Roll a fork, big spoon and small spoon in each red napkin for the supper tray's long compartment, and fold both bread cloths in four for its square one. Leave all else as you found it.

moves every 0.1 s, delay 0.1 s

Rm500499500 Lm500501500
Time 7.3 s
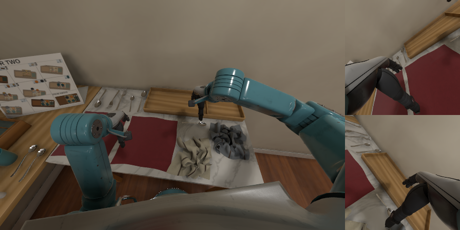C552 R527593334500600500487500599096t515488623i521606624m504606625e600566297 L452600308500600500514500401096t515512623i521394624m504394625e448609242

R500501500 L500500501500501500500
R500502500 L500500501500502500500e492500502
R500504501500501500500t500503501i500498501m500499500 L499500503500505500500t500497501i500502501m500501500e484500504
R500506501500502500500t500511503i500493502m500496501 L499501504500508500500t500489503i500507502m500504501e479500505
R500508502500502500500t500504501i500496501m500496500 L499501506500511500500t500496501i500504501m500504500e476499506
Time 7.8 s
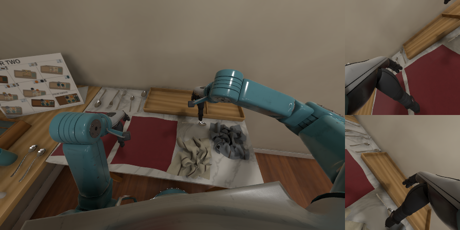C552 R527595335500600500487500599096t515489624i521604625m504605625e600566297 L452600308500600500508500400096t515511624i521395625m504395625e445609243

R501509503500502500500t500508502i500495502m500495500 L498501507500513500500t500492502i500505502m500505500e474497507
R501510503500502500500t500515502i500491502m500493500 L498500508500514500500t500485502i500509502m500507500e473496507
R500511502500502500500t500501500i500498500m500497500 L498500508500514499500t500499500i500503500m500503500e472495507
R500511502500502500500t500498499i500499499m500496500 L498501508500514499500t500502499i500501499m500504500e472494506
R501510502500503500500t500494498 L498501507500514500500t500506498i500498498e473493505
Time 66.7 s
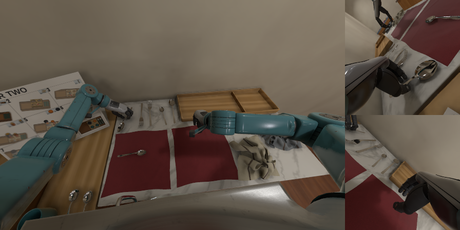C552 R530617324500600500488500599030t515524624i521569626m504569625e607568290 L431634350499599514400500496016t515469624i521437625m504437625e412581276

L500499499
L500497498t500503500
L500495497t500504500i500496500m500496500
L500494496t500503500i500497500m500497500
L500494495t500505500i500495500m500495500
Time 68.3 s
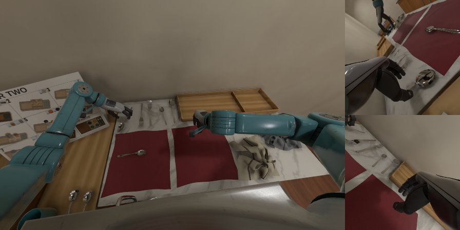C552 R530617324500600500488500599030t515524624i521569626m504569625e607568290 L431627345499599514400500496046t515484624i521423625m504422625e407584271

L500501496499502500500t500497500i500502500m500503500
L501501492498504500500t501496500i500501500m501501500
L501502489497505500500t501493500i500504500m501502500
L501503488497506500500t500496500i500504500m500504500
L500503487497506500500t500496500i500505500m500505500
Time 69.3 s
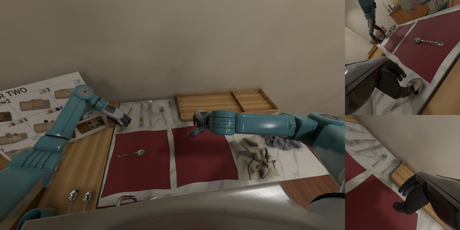C552 R530617324500600500488500599030t515524624i521569626m504569625e607568290 L432629335500600506401500512030t516475624i521430625m504430625e406585269

L500506497t500497500i500502500m500502500
L500507499t500500501
L500507500t500498500
L501506500t500501500m500501500
L500505500
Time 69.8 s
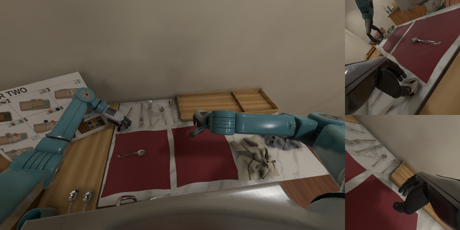C552 R530617324500600500488500599030t515524624i521569626m504569625e607568290 L432633334501600505401500513026t515473624i521433625m504432625e407586268

L500504500
L500503500
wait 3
Lt500499500
Lt500494499i500503500m500502500
Lt500498500i500501500
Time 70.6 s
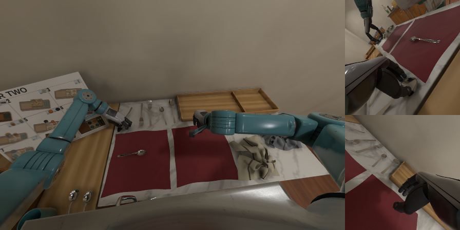C552 R530617324500600500488500599030t515524624i521569626m504569625e607568290 L432634334501600505401500513026t515474624i521433625m504432625e407586268

Lt500496500i500502500
Lt501493498i500505499m500503499
Lt500501500i500501500m501500500
Lt500496499i500503499m500502500
Lt499503502i500500501
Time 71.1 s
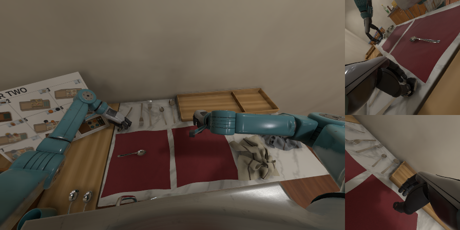C552 R530617324500600500488500599030t515524624i521569626m504569625e607568290 L432634334501600505401500513017t516468623i521437625m504435625e407586268

Lt500499500i500501500m500501500
Lt501493498i500505499m500503499
Lt501489497i500508498m500504499
Lt501488496i500509497m500505498
Lt501491497m500503499
L500501500m500503500
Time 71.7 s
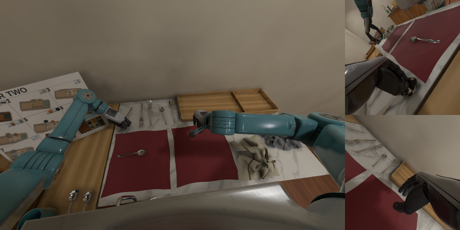C552 R530617324500600500488500599030t515524624i521569626m504569625e607568291 L432634334501600505401500513002t516459621i521443623m504441623e407586268

hold
Li499505499m500501500
Lt500496499i499506498m500501499
hold
Lt500495499i500507498m500502500
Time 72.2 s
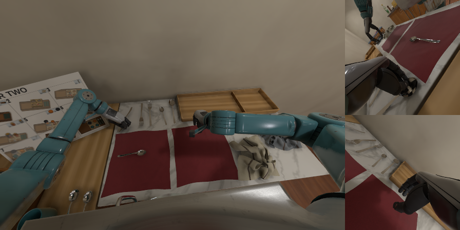C552 R530617324500600500488500599030t515524624i521569626m504569625e606568291 L432634334501600505401500513000t516457621i521444624m504443623e407586268

hold
hold
Lt501494498i499508497m500502499
hold
hold
hold
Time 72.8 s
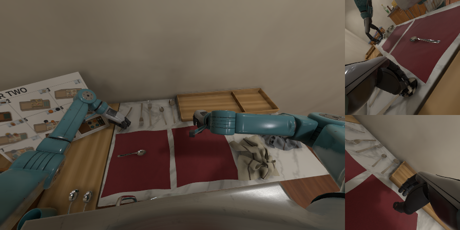C552 R530617324500600500488500599030t515524624i521569626m504569625e606568291 L432634334501600505401500513000t516457621i521444624m504443624e407586268

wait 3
L499500500
L500499500
L500497500
L500495500
L500494500t501493498m500501500
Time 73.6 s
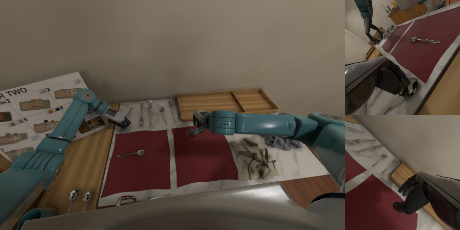C552 R530617324500600500488500599030t515524624i521569626m504569625e607568290 L432634334501600505401500513000t516457621i521445624m504444623e407586268

L501493500
L502492500
L502491499t501492497i500507498m500502500
L503492498
L503492498
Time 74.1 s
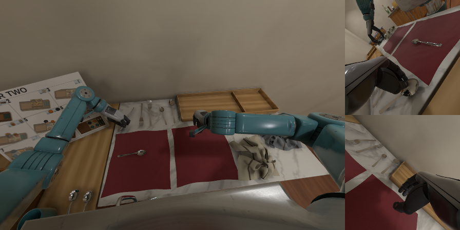C552 R530617324500600500488500599030t515524624i521569626m504569625e607568290 L432630333501600505401500513000t516457622i521445624m504444624e406585268

L503494498t501491497i499508497m500503499
L502496499
hold
hold
hold
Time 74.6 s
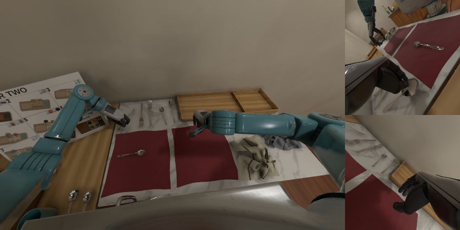C552 R530617324500600500488500599030t515524624i521569626m504569625e607568290 L434627333501600505401500513000t515457622i521446624m504445624e406586268

L500499500
L501497499
L501495498
L502495497
L502494497
L502493497t502490496
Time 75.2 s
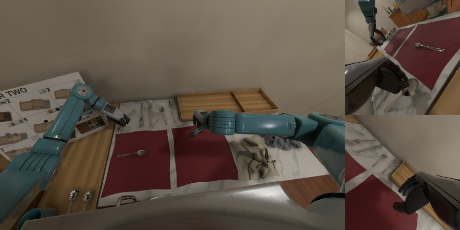C552 R530617324500600500488500599030t515524624i521569626m504569625e607568290 L434625332501600505401500513000t515457622i521446624m504445624e405586267

L502493497
L502494497
L502495498
L501497499
hold
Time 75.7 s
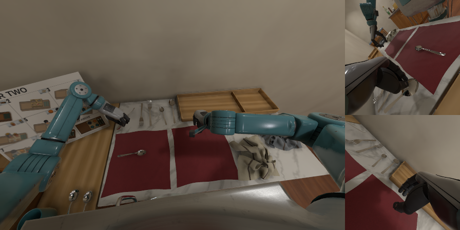C552 R530617324500600500488500599030t515524624i521569626m504569625e607568290 L435622331501600505401500513000t515457622i521446624m504445624e404586266

hold
L501500499500499500500
L503500498500497501500
L505500497500493501500
L508500496500490501500
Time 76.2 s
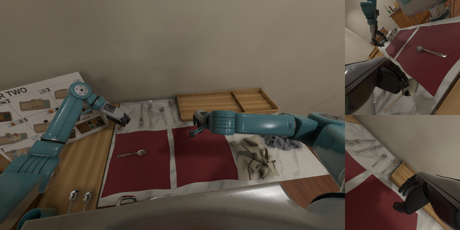C552 R530617324500600500488500599030t515524624i521569626m504569625e607568290 L436622330500600505401499510000t515457622i521446624m504445624e404586266

L510500495499488502500
L511500495499486502500
L511500494500485502500
L511500494500485502500
L511500494500485502500
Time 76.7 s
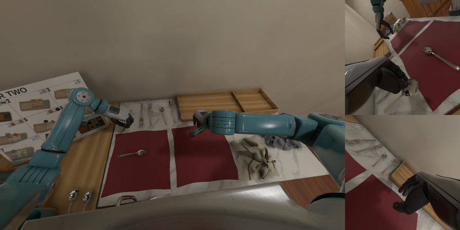C552 R530617324500600500488500599030t515524624i521569626m504569625e607568290 L442622327495600504402495483000t515457622i521446624m504445624e405592259

L512501494500485502500
L511501494500485502500
L511501494499485502500
L511500495499485502500
L512500495500485502500
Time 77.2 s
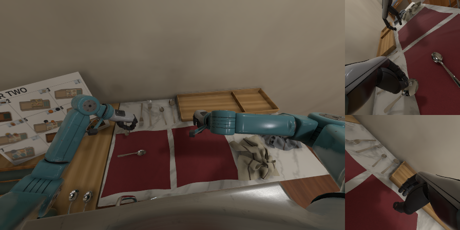C552 R530617324500600500488500599030t515524624i521569626m504569625e607568291 L447622324490600501409492459000t515457622i521446624m504445624e406595254

L511500494500485502500
L511500494500486502500
L511501494500486503500
L512501494499485503500
L512500494499485502500
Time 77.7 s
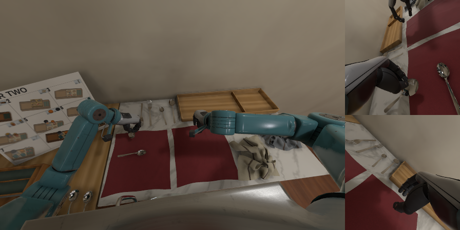C552 R530617324500600500488500599030t515524624i521569626m504569625e607568290 L453623321486599497424488436000t515457622i521446624m504445624e411599251

L511500495500485502500
L511500495500485502500
L511500494500485503500
L511501494499485503500
L511501495500485502500
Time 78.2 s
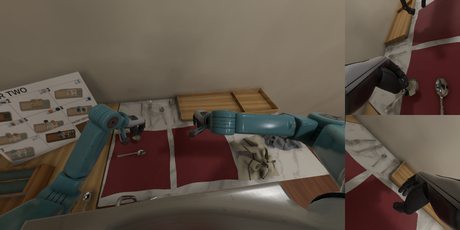C552 R530617324500600500488500599030t515524624i521569626m504569625e607568290 L459623318483598491448484416000t515457622i521446624m504445624e419603249

L511500495500486502500
L511500494499486503500
L511500494499485503500t502489496m501501500
L511500494500485502500e508500505
L511500495500485502500e502497508
